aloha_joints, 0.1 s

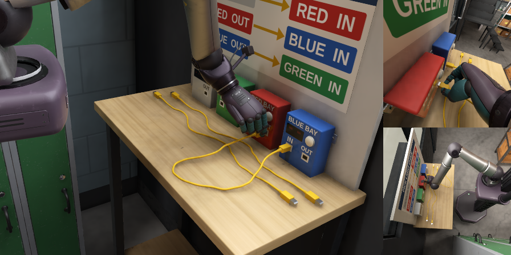R joints 5 67 28 91 79 -60 -2, 627 28 934, 42 6 -91, 14 -99 0, 2, tips 16 35 124, 16 60 125, 6 45 63, -10 43 56, -22 42 51. Torso joints 852. Base. Camera 90 -689 1413, 38 79 -48, 91 -41 5
[0.088, 1.177, 0.494, 1.584, 1.385, -1.047, -0.042, 0.02, 0.016, 0.035, 0.124, 0.016, 0.060, 0.125, 0.006, 0.045, 0.063, -0.010, 0.043, 0.056, -0.022, 0.042, 0.051, 0.852, 0.000, 0.000, 0.000]

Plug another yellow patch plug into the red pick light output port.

[0.078, 1.194, 0.498, 1.533, 1.398, -1.045, -0.075, 0.00, 0.022, 0.067, 0.109, 0.022, 0.028, 0.109, 0.006, 0.045, 0.063, -0.010, 0.043, 0.055, -0.021, 0.042, 0.051, 0.852, 0.000, 0.000, 0.000]
